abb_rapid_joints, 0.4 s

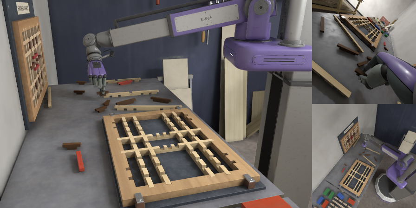R joints 3 78 236 33 -95 -118, 694 58 847, 0 0 -100, -38 93 0, 0, tips 15 40 122, 16 62 122, 7 32 71, -8 29 64, -17 31 57. Torso joints 700. Base. Camera 399 1187 1202, 5 -94 -34, -100 -5 0
MoveAbsJ [3.2,77.8,236.5,32.9,-94.8,-117.6], vmax, fine, tool0;
g_MoveTo 0.0;
Set_thumb [15.4,40.4,121.7];
Set_index [15.7,62.1,122.2];
Set_middle [6.7,32.3,71.5];
Set_ring [-7.6,28.9,64.1];
Set_little [-17.0,31.2,56.5];
Set_torso [699.9];
Set_base [0.0,0.0,0.0];

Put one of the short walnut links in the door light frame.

MoveAbsJ [-3.4,78.3,187.3,35.5,-91.0,-111.0], vmax, fine, tool0;
Set_thumb [17.1,53.7,115.7];
Set_index [18.0,49.7,119.1];
Set_middle [6.6,32.2,71.0];
Set_ring [-7.8,28.7,63.4];
Set_little [-16.6,31.3,57.2];
